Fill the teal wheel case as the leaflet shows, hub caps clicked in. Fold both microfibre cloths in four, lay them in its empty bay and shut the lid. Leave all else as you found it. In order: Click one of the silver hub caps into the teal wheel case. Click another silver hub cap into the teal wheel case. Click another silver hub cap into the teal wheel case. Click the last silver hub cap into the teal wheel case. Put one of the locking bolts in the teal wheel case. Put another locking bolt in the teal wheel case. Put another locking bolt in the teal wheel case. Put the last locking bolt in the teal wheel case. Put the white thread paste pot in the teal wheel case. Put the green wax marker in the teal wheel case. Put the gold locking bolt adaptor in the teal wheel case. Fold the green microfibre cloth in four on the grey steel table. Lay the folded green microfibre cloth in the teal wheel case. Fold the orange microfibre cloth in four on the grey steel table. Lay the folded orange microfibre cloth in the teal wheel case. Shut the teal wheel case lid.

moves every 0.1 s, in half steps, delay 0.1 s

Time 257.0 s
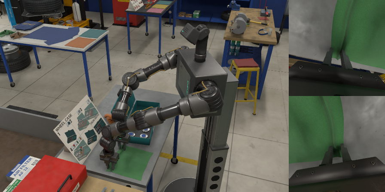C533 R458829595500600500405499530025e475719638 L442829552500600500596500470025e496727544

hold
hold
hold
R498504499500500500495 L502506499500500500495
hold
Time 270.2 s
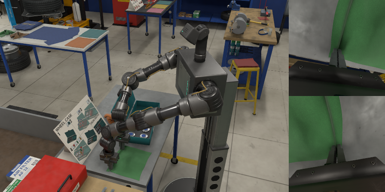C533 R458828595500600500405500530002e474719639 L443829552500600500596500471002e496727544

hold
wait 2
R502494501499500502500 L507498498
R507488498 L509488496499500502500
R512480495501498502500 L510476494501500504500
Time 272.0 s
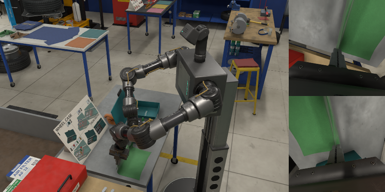C533 R471814591484599505406484529002e472710636 L456814547484599506594517471002e497715499

R532498490506500510500 L532500488504500509500
R532504490503500511500 L532506488503500511500
R530510489503500511500 L530510487503500511500
R529514491504500509500 L530514489504500509500
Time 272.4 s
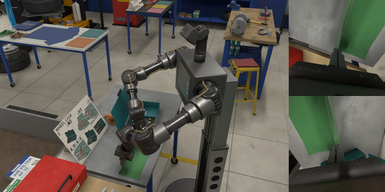C533 R477813588477597507407476528002e474711630 L462813545477597508593524472002e502717490

R529516491504500509500 L527516491504500509500
R527520491504500509500 L525520492502500509500
R525522492504500509500 L525522490502500509500
R525522492504500507500 L525522490502502509500
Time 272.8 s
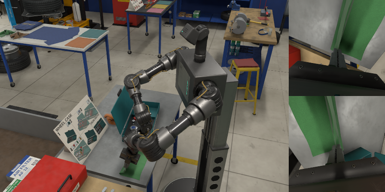C533 R483817586470595510409469527002e479715622 L468816543471595510591531473002e507720484

R525522492502500507500 L523524490504500509500e525514478
R522524494502500507500 L520524493e521514485
R518522494 L518522494501500504500
R515520498501500502500 L514518495
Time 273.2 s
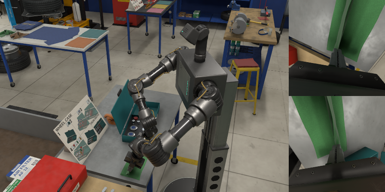C533 R488821585466593512411464527002e484720617 L473821541466593512589536473002e512724480

R511514499 L509514496501500502500
hold
hold
R500500500
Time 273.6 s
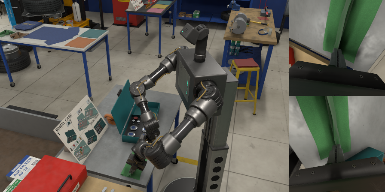C533 R490824584465593512411463526002e487723615 L475824540465593512589537473002e515726478

hold
L500500500
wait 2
R502500501499502502510 L502500499500500500510
R504502499499502502512 L504502499500500500512
R507502498 L507502498
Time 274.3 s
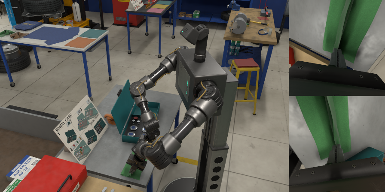C533 R490824584464593512411462527002e487723615 L475824540465593513589537473002e515726478

R509500498502500501519 L509500498500500500516
R509498498501500498500 L509500498498500499500
R509500498499500496507 L509500498497500497507
R509500498498500493500 L511500499498500493500
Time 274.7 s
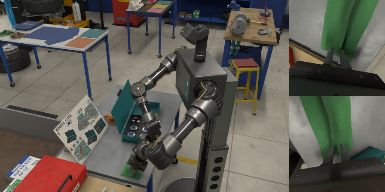C533 R492824583465593512411463527027e488724614 L477825539465593512589537473027e515726478

R511500497496500491500 L511498497498500491500
R514500493496500491500 L514498495496500491500
R519500493496500491500 L516500494496500491500
R520500493498500491500 L520500493496500491500
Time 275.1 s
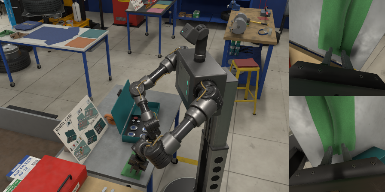C533 R494825583470595510409468528028e487724615 L479825539470595510591532472028e514725478

R520500495498500491500 L520500493496500491500
R520498493496500491500 L520498493496500491500
R520498493496500491500 L520498493496500491500
R520496493496500491500 L520496493496500491500
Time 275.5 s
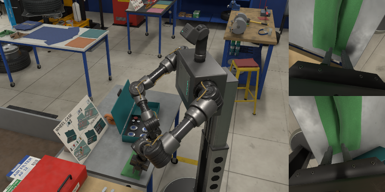C533 R499824581477597508407475528028e486724616 L484824537477597507593524471028e513725479

R520492493496500491500 L520492495496500491500
R518486494497500489500 L518486494497500489500
R518478496495500486503 L516478496497500487500
R511466497494500484500 L513468497494500484500
